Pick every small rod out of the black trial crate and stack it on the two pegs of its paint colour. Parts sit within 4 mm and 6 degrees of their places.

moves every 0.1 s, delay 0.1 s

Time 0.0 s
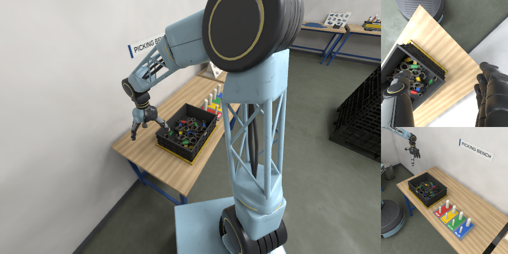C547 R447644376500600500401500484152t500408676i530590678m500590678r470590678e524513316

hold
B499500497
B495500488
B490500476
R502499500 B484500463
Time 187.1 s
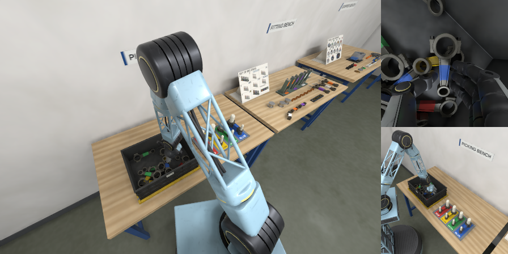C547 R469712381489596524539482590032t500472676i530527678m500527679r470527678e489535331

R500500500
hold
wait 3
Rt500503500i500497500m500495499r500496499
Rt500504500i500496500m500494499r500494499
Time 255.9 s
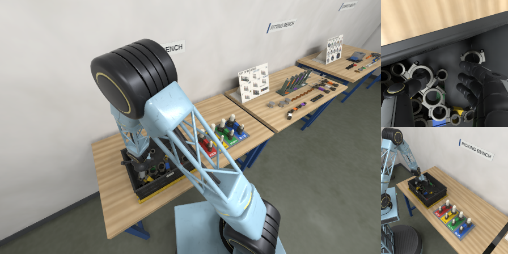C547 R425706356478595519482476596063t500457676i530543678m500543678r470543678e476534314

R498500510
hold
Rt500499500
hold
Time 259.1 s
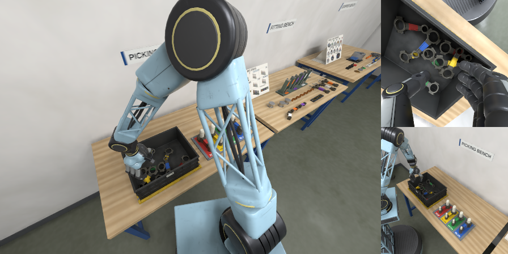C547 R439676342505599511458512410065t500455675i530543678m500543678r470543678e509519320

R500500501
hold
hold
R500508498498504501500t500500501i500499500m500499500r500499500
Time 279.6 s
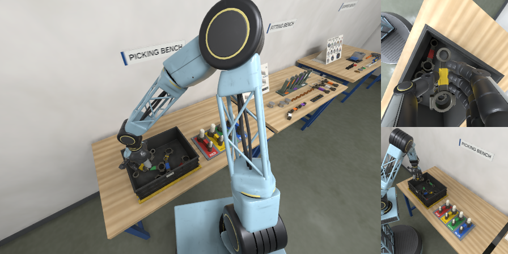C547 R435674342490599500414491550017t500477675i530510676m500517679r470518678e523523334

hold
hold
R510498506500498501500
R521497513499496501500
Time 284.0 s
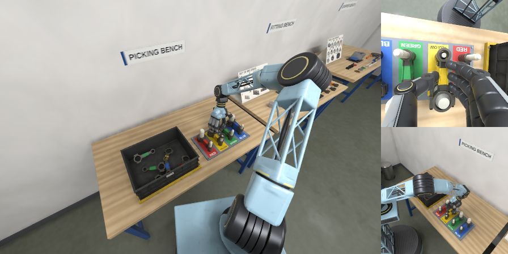C547 R550691420498593464416479450016t500477675i530510677m500516678r470517678e594557361

R500523500
R500517500500500500500t500516495i500498500m500486494r500491497
R500508500t500504499i500499500m500497499r500498499
Rt500499500i500501500m500501500r500501500
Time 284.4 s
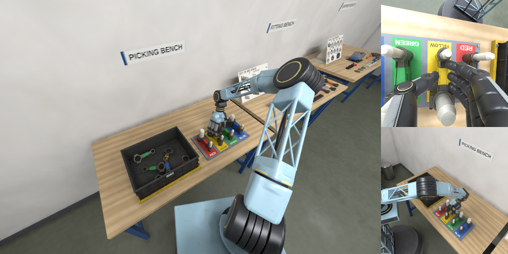C547 R550699420498593464416479450017t500476675i530510677m500517678r470517678e594562365

R500501500
Rt500499500i500501500m500500499r500500499
Ri500502500m500500499r500500499
Rt500496500i500505501m500503500r500503500
Rt500494500i500512501m500508500r500507500
Rt500494500i500517501
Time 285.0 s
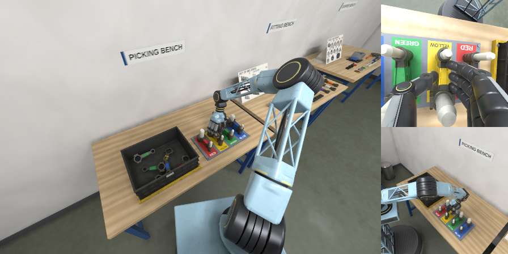C547 R550699420498593464416479450024t500473676i530514677m500520678r470521678e594563365

Rt500498500i500512501m500504500r500504500
Rt500501500i500505501
Rt500502500
Rt500503500i500499500
Ri500499500
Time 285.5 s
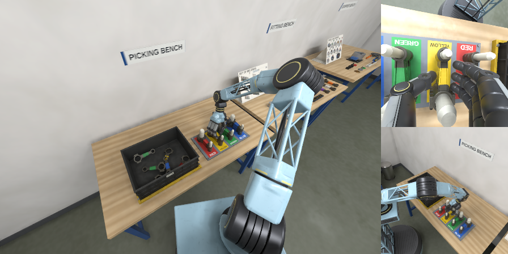C547 R550700420498593464416479450032t500470676i530527678m500526678r470526678e594563365

hold
R500496500
R500486500
R500473500
R500458500e502479484
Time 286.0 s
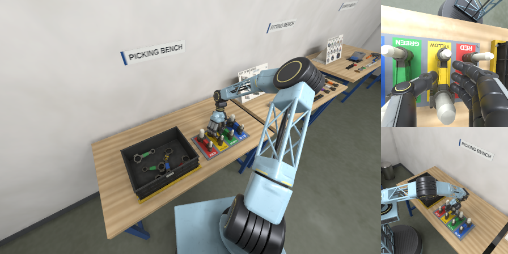C547 R550697420498593464416479450030t500472676i530526678m500526678r470526678e594561364

R498449499500501500500
R492446495500505501500
R481453489501510501500t500497500i500502500m500503500r500503500
R465470480503519501500t500494500i500506500m500506500r500506500
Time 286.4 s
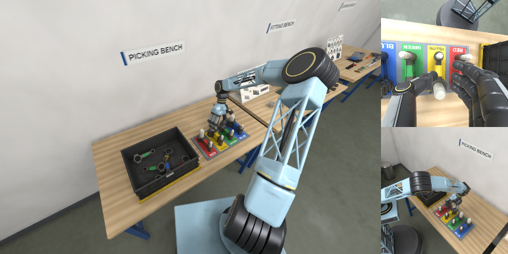C547 R548679419496594465415479452030t500472676i530526678m500526678r470526678e594551356

R452488472505527500500t500491500i500509500m500509500r500509500
R445497468505531500500t500489500i500511500m500511500r500511500
R443499467506532500500t500488500i500511500m500511500r500511500
R444500468506532500500i500509500m500509500r500509500
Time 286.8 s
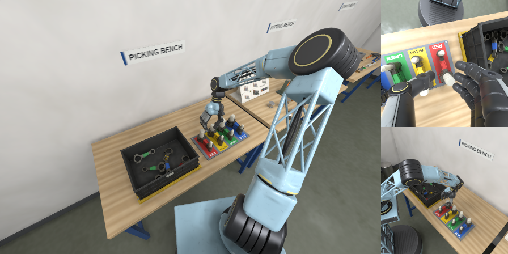C547 R531671410487596474404481481047t500464676i530534678m500534678r470535678e587536346

R445500468506531499500t500494500r500505500
R446499469505530499500
R448499470505529499500i500501500
R454500473504526498500
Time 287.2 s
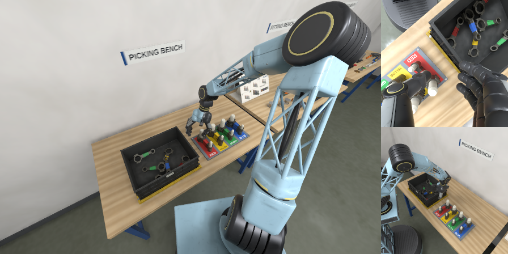C547 R508671397481598489404483523064t500456676i530543678m500543678r470543678e571524336

R459500476504522498500e466486483
R462500479503520498500e475491488
R465499480503519498500e477494491
R465499481502518498500e475494492
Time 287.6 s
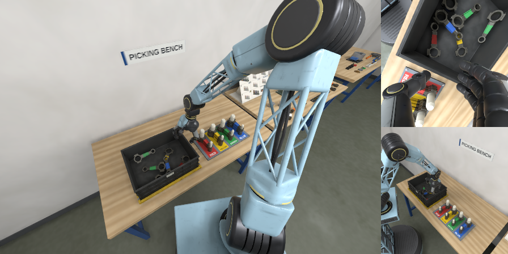C547 R491671387482598501417484553065t500455676i530543678m500543678r470543678e556517328

R464500481502518498500e474496493
R466500481502518497500e473497494
R466500481502518497500e474499496
R466499481502518497500e475500498
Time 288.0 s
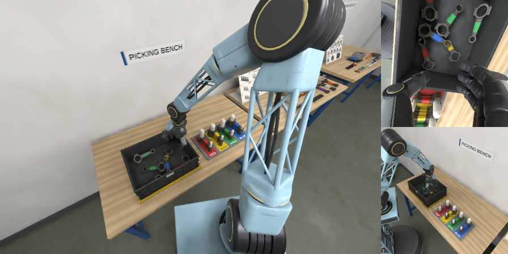C547 R477671379487599508433486573065t500455676i530543678m500543678r470543678e545515325

R466500481501519497500e475502501
R465500481501519497500e476505505
R463501481501520497500e477508510
R462501480501520497500e477511515
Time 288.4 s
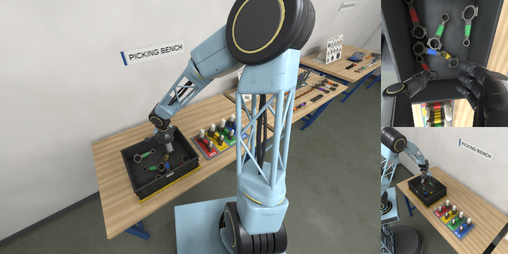C547 R463671371495599512454487588065t500455676i530543678m500543678r470543678e534516326

R459506478500519496500e475517524
R456511477500518497500e472524530
R460515479500514498500e470523525
R470515483500509499500
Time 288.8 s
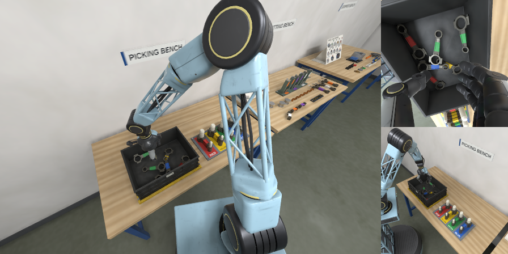C547 R446673363504599513478488597065t500455676i530543678m500543678r470543678e524523335

R483509490
R494504497500501500500e490501496
Re496498494
hold
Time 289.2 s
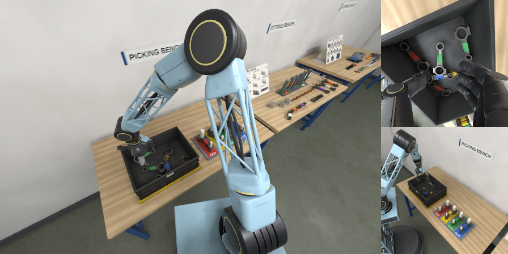C547 R438677358506599513486488598065t500455676i530543678m500543678r470543678e516527338

hold
R500500500
hold
hold
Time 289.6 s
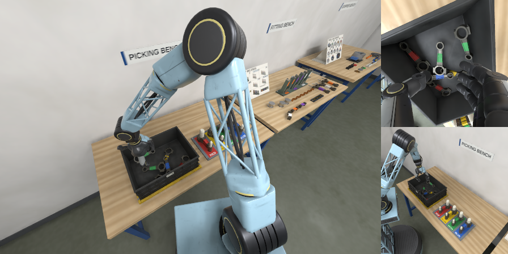C547 R438677358506599513486488598065t500455676i530543678m500543678r470543678e515527337

R501509500501500500500t500502500i500498500m500498500r500498500
R501519499502500501500t500505500i500495500m500495500r500495500
R500526498503500501500t500509500i500491500m500491500r500492500
R500527498504500501500t500511500i500489500m500489500r500490500
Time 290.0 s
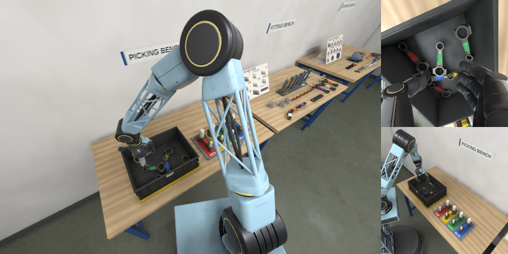C547 R438681358506599514486487598062t500457676i530541678m500541678r470541678e513528337

R501528497505500500500t500507500i500494500m500493500r500494500
R501528497505499500500t500507498i500496499m500496499r500496499e478510501
R501528498504499501500t500501500i500499500m500498500r500499500
R502528499504500501500t500503500i500496500m500496500r500496500
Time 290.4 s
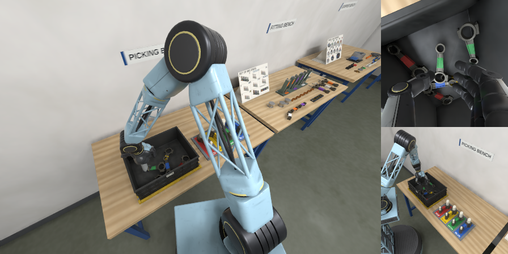C547 R438692357505598519486481597043t500466676i530532678m500532678r470533678e504532338

R501528498504500501500t500503500
R500526498504500501500t500502500i500499500m500498500r500499500
R501524500t500512497i500494498m500494498r500495499
R501522501502499500500t500500501i500499500m500499500r500499500
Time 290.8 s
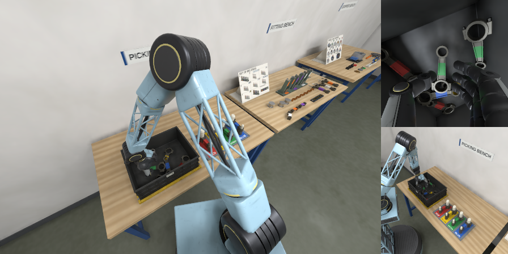C547 R439704357504597524486477596036t500469675i530529678m500528678r470529678e495537338

R501520502t500502500i500498500m500498500r500499500
R500517502t500496501i500501501m500502501
R500510502r500500501
Rt500498501
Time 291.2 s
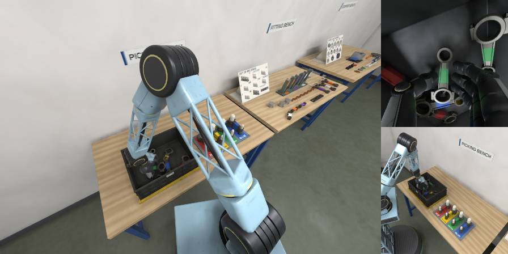C547 R439712357504597526486475596031t500472675i530527678m500526678r470528677e488542339

Rt500496501
Rt500496502
Rt500495502
hold
Rt500494503
Rt500493503
Rt500497502i500499500m500498500r500498500
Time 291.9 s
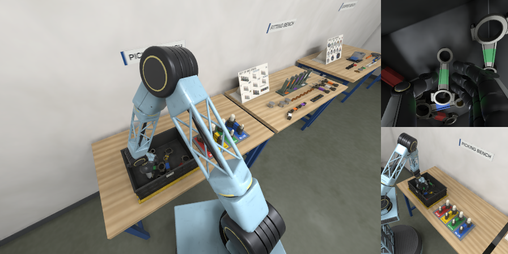C547 R439712357504597525485476596031t500473675i530527678m500527678r470528678e488542340

Rt500502501i500495500m500495500r500494500
Rt500503501
Rt500503501i500495500m500495500r500494500
Rt500503501i500495500m500495500r500494500
Rt500498501i500495500m500495500r500499500
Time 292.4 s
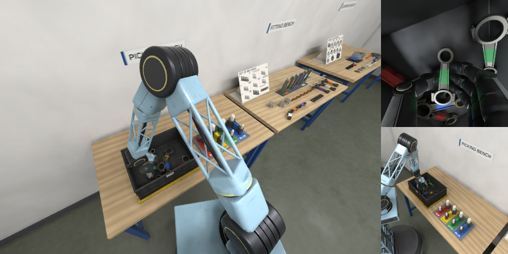C547 R439713357504597525485476596023t500476675i530523678m500522678r470522678e488542340

Ri500495500m500495500
R501503501501501500500i500495500m500499500
Ri500495500
Rt500503499i500498499m500496498r500496498
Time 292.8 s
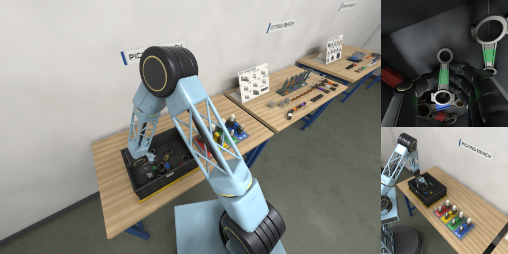C547 R439713357504597525486475596020t500476675i530518678m500519679r470522679e488542339

Rt500513496i500494497m500490497r500491497
Rt500522491i500489495m500486495r500486495
R500501501t500524490i500487495m500485495r500486495
R500493501r500486495e505496500
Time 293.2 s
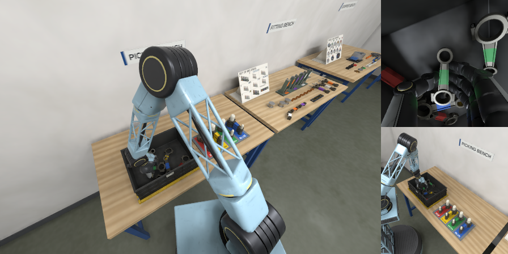C547 R439713357504597525486475596017t500478675i530516678m500518678r470520678e488542339

R501484501e512490498
R502470502500500500500e522481495
R502460501498500500500
R502451503496500501500
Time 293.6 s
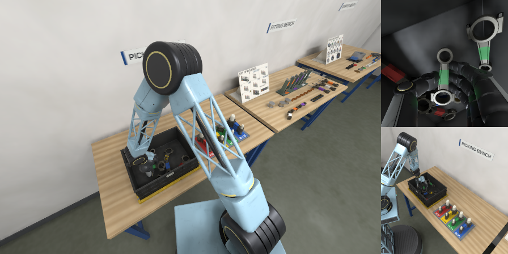C547 R439707357504597526486475596016t500478675i530516677m500517678r470519678e492538338

R504446503495500501500
R505444504495500500500e546474492
R504447503495500500500e543479492
R503458503495500500500
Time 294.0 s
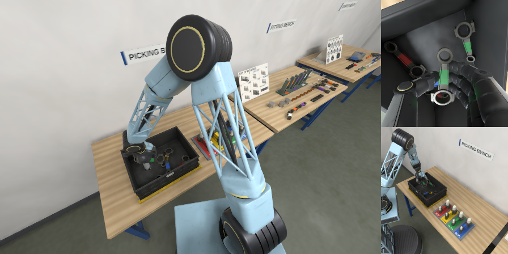C547 R440686359503598521486480597016t500478675i530516677m500517678r470519678e509527334

R502469502
R501483501498500500500
R500493501
R501498501
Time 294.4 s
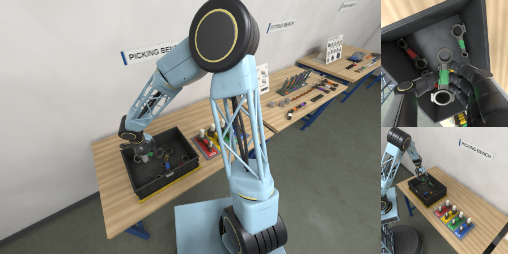C547 R441673359502599516486484598016t500478675i530516677m500518678r470520678e519522331

hold
hold
hold
hold
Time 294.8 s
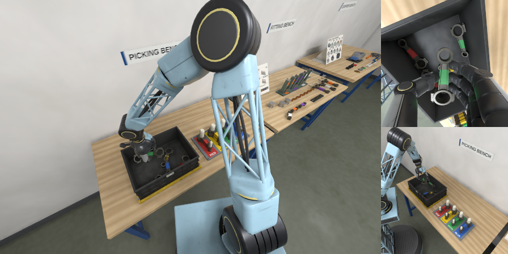C547 R441673359502599516486485598016t500478675i530516677m500518678r470520678e520522331

R511498506500496499500
R523498512499492500500
R537497520498489500500e523490493
R544497524498486500500e521487485
